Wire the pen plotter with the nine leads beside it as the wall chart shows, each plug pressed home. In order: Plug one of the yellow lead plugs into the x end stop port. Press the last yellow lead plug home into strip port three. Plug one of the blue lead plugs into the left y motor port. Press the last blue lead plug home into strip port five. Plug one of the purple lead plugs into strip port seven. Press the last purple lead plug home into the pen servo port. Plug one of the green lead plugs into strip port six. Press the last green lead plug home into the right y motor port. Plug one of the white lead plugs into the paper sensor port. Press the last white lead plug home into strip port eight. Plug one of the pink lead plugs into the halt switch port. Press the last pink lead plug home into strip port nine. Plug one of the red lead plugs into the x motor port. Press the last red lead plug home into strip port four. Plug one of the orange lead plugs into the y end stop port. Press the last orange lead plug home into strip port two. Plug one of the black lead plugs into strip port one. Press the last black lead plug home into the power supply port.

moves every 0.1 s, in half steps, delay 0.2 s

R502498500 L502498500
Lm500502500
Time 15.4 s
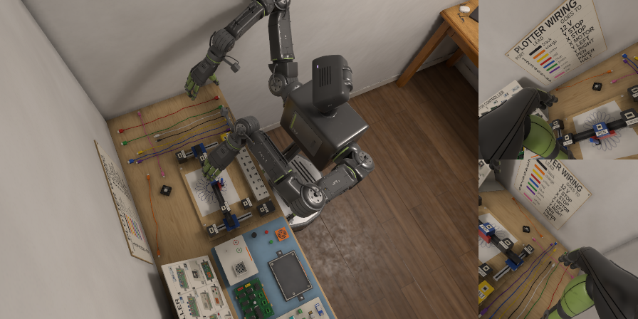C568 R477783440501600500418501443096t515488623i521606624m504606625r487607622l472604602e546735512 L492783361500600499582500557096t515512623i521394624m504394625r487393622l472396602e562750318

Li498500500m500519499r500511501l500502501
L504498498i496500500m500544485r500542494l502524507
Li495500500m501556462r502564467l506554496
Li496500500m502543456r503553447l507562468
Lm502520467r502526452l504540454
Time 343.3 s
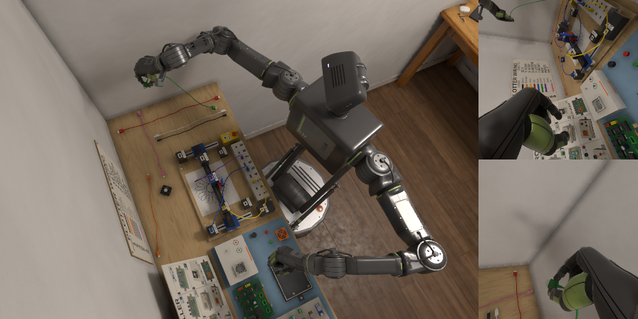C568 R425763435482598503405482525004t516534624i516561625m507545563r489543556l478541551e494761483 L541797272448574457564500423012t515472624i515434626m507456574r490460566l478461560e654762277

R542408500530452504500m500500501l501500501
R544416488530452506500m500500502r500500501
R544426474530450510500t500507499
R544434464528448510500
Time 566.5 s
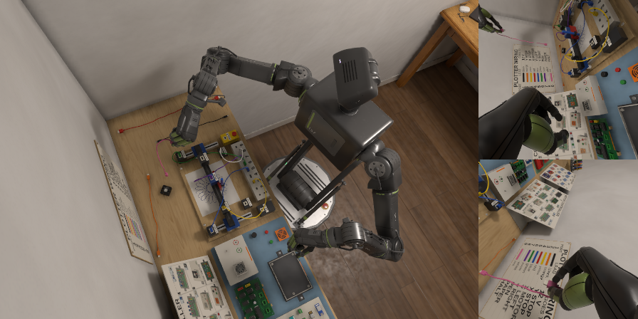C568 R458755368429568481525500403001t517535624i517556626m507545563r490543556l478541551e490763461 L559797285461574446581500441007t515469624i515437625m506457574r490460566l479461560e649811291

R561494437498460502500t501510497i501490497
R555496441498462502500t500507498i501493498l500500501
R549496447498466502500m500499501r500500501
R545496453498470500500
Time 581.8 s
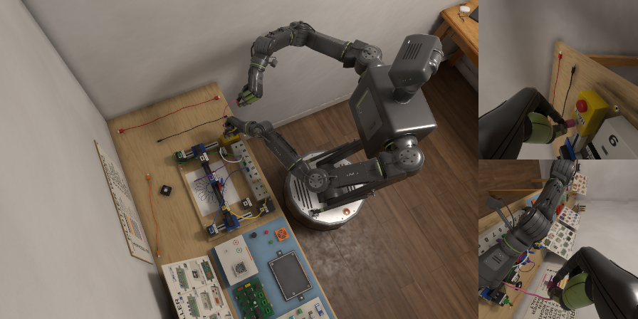C568 R513779423430564468541499409001t516534624i516557626m507544565r490542558l478541552e576779511 L498838419434571476533499405000t515460625i516446626m506455565r490458557l478459552e587800351

L502502496
hold
hold
L502506499500502493500t501488496
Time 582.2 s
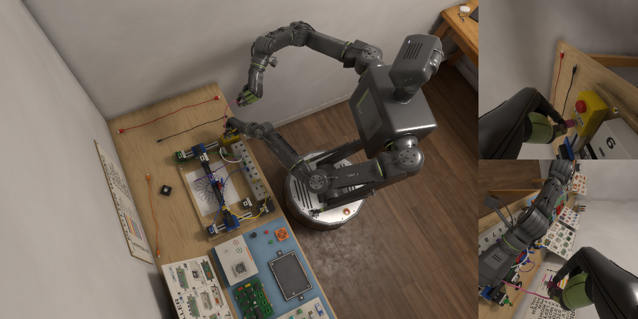C568 R513779423430564468541500409001t516534624i516557626m507544565r490542558l478541552e576779511 L498838419434571477535502406000t515460625i516446626m506455565r490458557l478459552e588802351

L501508497502502487500i502513496m500500499r500499499
L501510497502502487500t501487496l500500499
L502514496502502487500m500500498
L503516494501502490500
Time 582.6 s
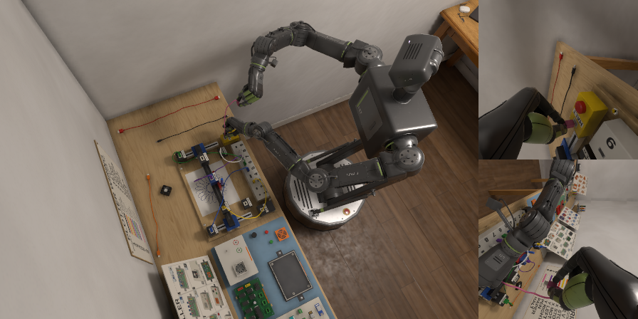C568 R513779423430564468541500409001t516534624i516557626m507544565r490542558l478541552e576779511 L498839419437575478534501406000t515460625i516446626m506455564r490458557l478459552e587800351

L502516492501500495500
hold
L500514493
L503514494r500499499
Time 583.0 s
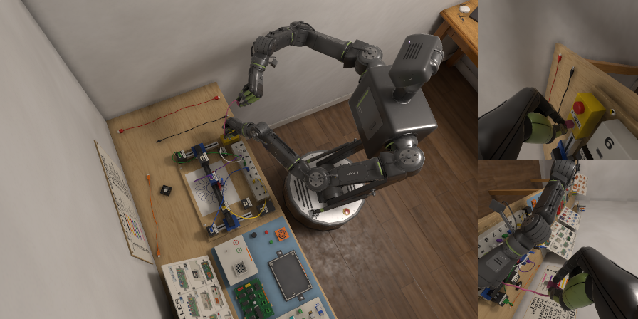C568 R513779423430564468541500409001t516534624i516557626m507544565r490542558l478541552e576779511 L498840419440578480533501405000t515460626i516446626m506455563r490457556l478459551e586799352

L504514495
hold
L500514493
L503514494
L506512494
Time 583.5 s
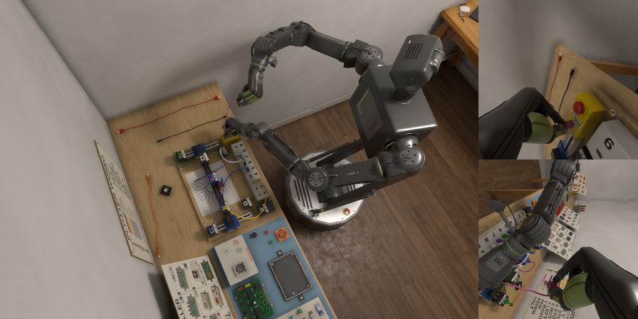C568 R513779423430564468541500409001t516534624i516557626m507544565r490542558l478541552e576779511 L498840419440578480533501405000t515460626i516446626m506455563r490457556l478459551e587799352

hold
L501514495
hold
hold
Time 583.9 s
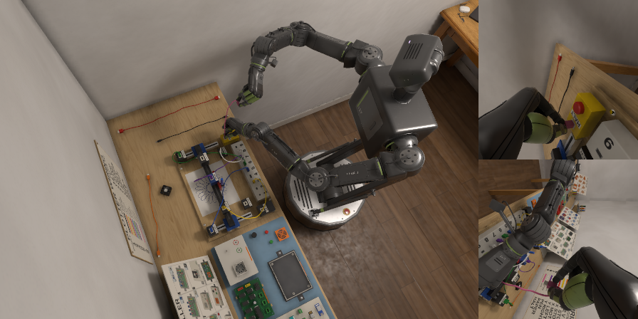C568 R513779423430564468541499409001t516534624i516557626m507544565r490542558l478541552e576780511 L498840419440578480533501405000t515460626i516446626m506455563r490457556l478459551e587799352

hold
hold
L504510495
L504506495i502512496
L502504496t501492497i501507497m500500502r500501502l501500501
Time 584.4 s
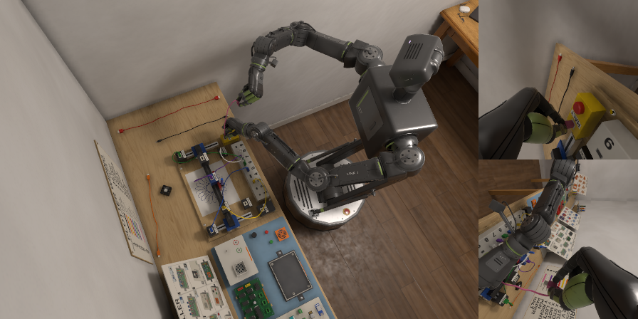C568 R513779423430564468541500409001t516534624i516557626m507544565r490542558l478541552e576779511 L498840419440578480533501405000t515460626i516446626m506455563r490457556l478459551e587799353

L502502496t500501498i500498499m500501507r500502506l501502506
L503500498t500508499i499493499m500500508l501502505
R503498498 L506498499t500509499i499492499m500501506r500501504l501502507
R505504492 L513488502t500509500i499492500m500500502r500500502
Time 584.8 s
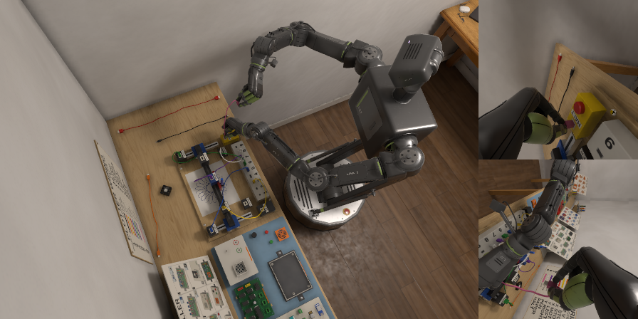C568 R513779423430564468542499409001t516534624i516557626m507544565r490542558l478541552e576779511 L498840419441578480533501406000t515460625i516445626m506456565r490458558l478459552e586799352

R504512486502502499500 L520476502t500504500i499496500m500500502r500500502l500500503
R502516480503508494500 L526464505t500501500i500499500m500500502r500500502
R501516478505514488500 L533456508498500501500m500500502r500500502
R500514477504518484500 L532456511489502509500m500500502
